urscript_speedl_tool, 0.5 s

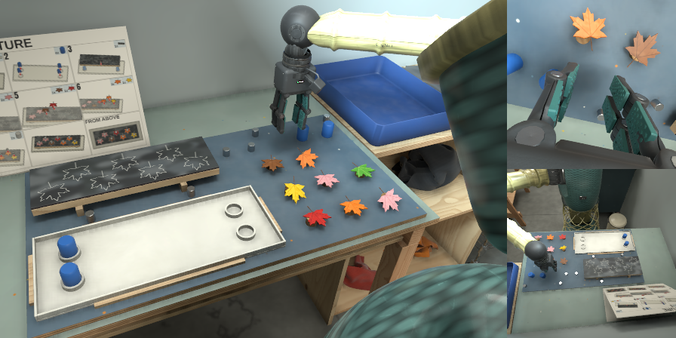R 111 548 889, -1 100 0, -92 -1 -39, 44. Camera 649, 3 62 78, 100 -4 0

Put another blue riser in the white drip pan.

speedl(in_tool([-0.055, -0.120, 0.026, 0.00, 0.00, 0.00]), a=5)
rq_move(154)
